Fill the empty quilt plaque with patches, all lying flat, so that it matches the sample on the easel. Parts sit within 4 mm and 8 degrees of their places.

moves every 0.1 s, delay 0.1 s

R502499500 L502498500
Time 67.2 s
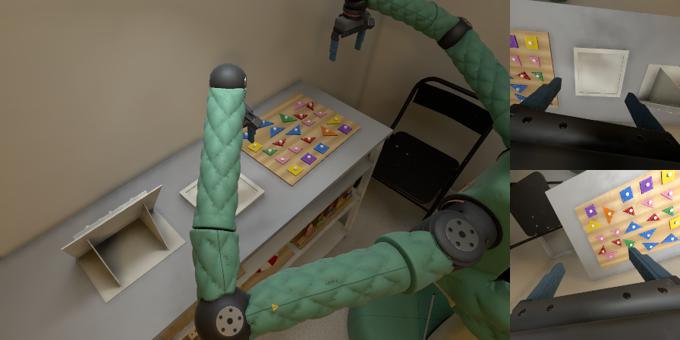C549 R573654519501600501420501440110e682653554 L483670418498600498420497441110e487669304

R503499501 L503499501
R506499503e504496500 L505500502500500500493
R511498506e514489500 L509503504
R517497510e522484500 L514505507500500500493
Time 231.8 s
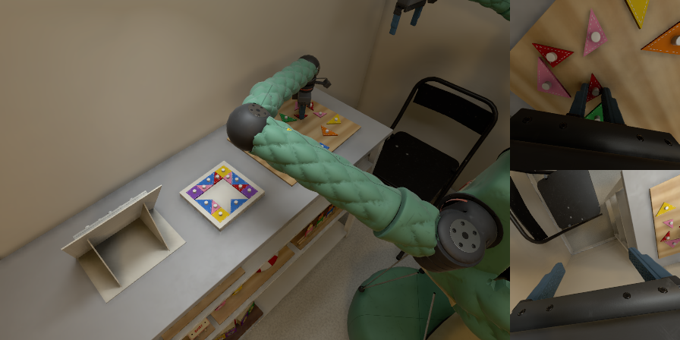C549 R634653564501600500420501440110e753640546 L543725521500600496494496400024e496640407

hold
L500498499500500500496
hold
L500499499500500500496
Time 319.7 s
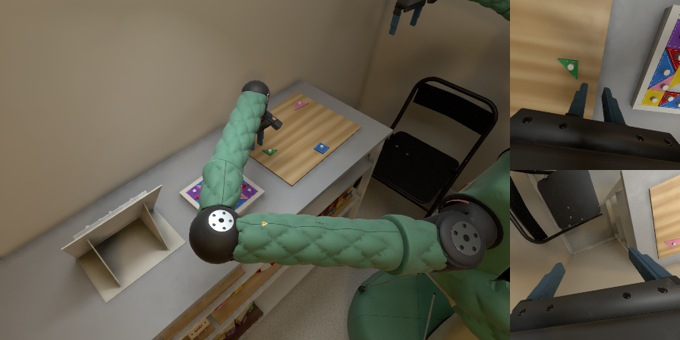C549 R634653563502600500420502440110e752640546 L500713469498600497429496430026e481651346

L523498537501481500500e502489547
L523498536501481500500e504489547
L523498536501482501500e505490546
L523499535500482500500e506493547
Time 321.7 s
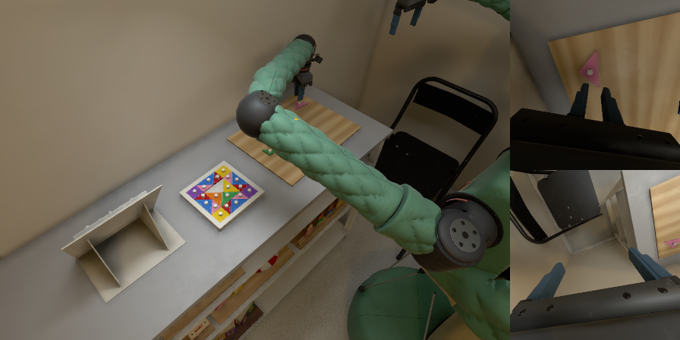C549 R634654564501600500420501440110e753639546 L540713537502600497538496408023e502637417

L505509507500496500500
L503514503500497500500
L501515501
L500513499
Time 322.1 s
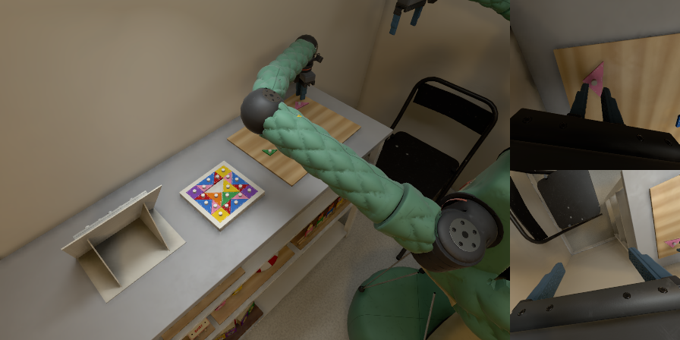C549 R634654564501600500420501440110e753639546 L542717540502600497545496411023e504639421

L501510499
L500509499e503507509
L500509499
L500507499
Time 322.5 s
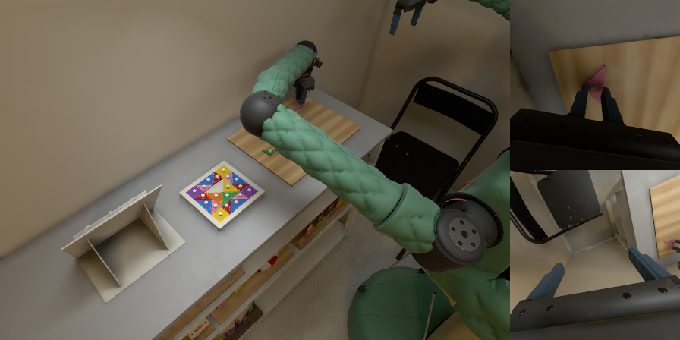C549 R634653564501600500420501440110e753639546 L543722541502600497545496411023e504642422

L500505499
L500502499
hold
L500498499500500500496
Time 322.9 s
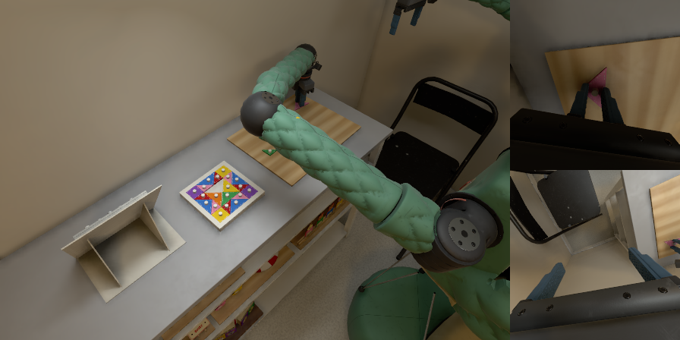C549 R634654564501600500420501440110e753639546 L543725541502600497545496411023e504642423

L500498499
hold
L500499498501500500496
hold
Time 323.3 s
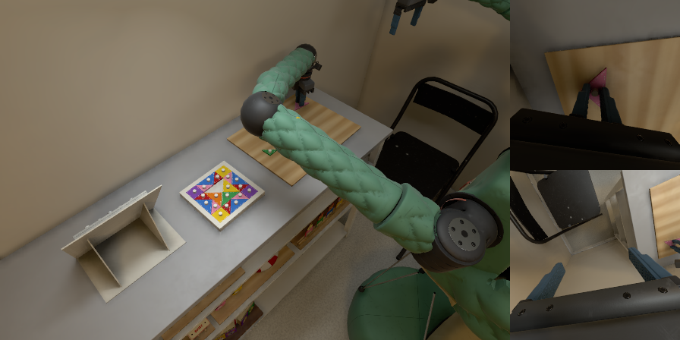C549 R634653564501600500420501440110e753639546 L543725541502600497545496411015e504643423

L500498499500500500496
L500498499
L500498499500500500497
hold
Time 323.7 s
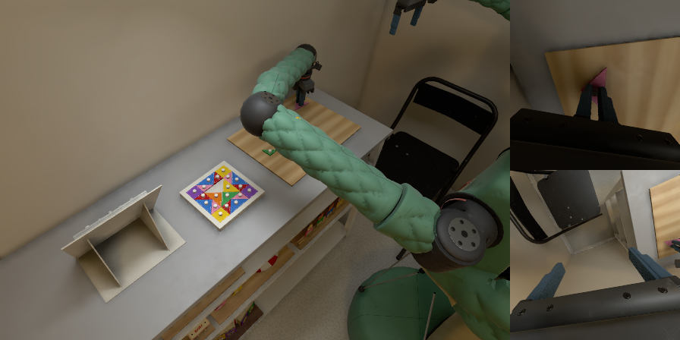C549 R634653564501600500420501440110e753639546 L543725541502600497545496411012e504642423

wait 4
L500499498
L499499497
hold
L499499498
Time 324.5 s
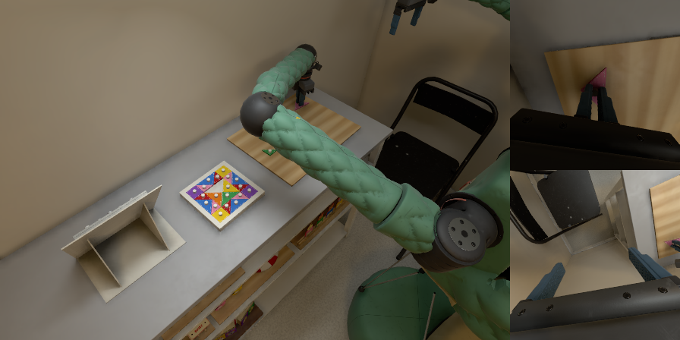C549 R634654564501600500420501440110e753639546 L543725541502600497545496411011e504643422

hold
hold
L500492499
L500485499
L500478498
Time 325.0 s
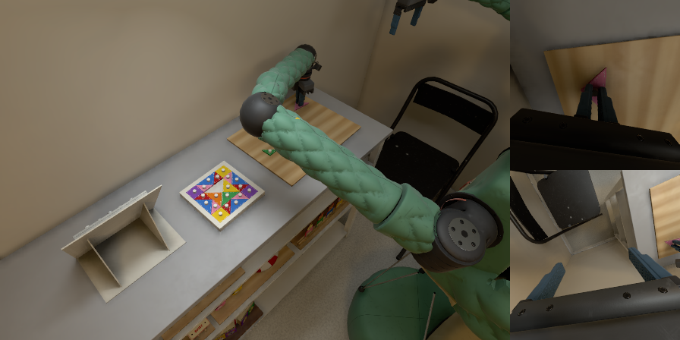C549 R634654564501600500420501440110e753639546 L542724540502600497545496411011e504642422

L499475498500501500500
L498476497500502500500
L497482495500503500500e503496502
L496489493500503500500
